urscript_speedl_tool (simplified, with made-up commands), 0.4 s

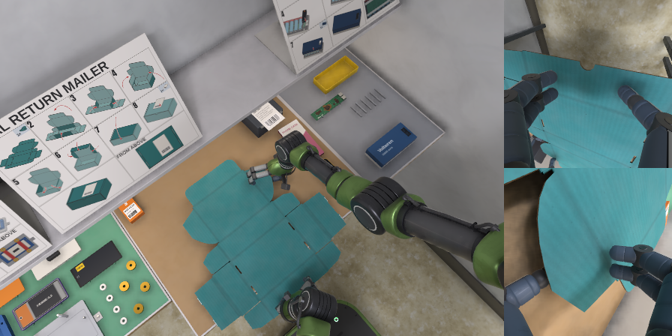R -30 1219 491, -69 71 -17, -68 -71 -17, 45, tips 0 -32 129, 12 31 130, -12 31 130. L 86 1232 135, 10 90 41, -79 32 -52, 73, tips 0 46 146, 12 -44 147, -12 -44 147. Base. Camera 2052, -4 91 41, 100 4 0

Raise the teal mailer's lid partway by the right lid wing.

right: speedl(in_tool([0.002, 0.003, 0.003, 0.00, 0.00, 0.00]), a=5)
right: rq_move(162)
right: set_thumb([0.000, 0.000, 0.000])
right: set_index([0.000, 0.000, 0.000])
right: set_middle([0.000, 0.000, 0.000])
left: speedl(in_tool([-0.127, 0.021, -0.034, -0.20, -0.26, 0.06]), a=5)
left: rq_move(105)
left: set_thumb([0.000, 0.000, 0.000])
left: set_index([0.000, 0.000, 0.000])
left: set_middle([0.000, 0.000, 0.000])
set_base([0.000, 0.000, 0.000])
